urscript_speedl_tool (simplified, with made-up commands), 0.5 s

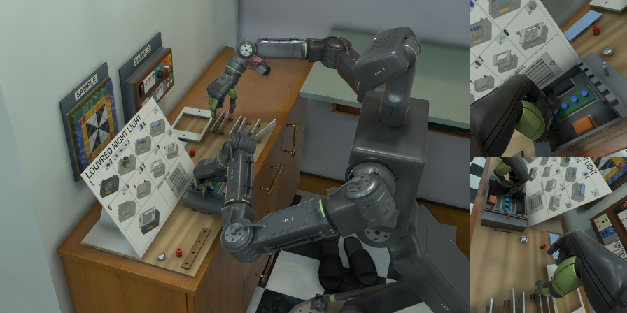R -25 1039 1600, 0 100 -1, -77 0 -64, 36, tips 15 11 124, 15 82 126, 6 43 74, -10 40 66, -22 39 59. L -62 1126 1321, 0 100 0, 94 0 -34, 0, tips 21 -44 80, 17 -49 125, 6 -44 74, -10 -40 66, -23 -39 60. Base. Camera 1181, 1 61 80, 100 -2 0

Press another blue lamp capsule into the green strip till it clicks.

right: speedl(in_tool([0.001, 0.000, -0.001, 0.00, 0.00, 0.00]), a=5)
right: rq_move(158)
right: set_thumb([0.000, 0.000, 0.000])
right: set_index([0.000, 0.000, 0.000])
right: set_middle([0.000, 0.000, 0.000])
right: set_ring([0.000, 0.000, 0.000])
right: set_little([0.000, 0.000, 0.000])
left: speedl(in_tool([-0.001, -0.001, -0.012, 0.00, 0.00, 0.00]), a=5)
left: rq_move(255)
left: set_thumb([0.000, 0.000, 0.000])
left: set_index([0.001, 0.003, 0.000])
left: set_middle([0.000, 0.000, 0.000])
left: set_ring([0.000, 0.000, 0.000])
left: set_little([0.000, 0.000, 0.000])
set_base([0.000, 0.000, 0.000])
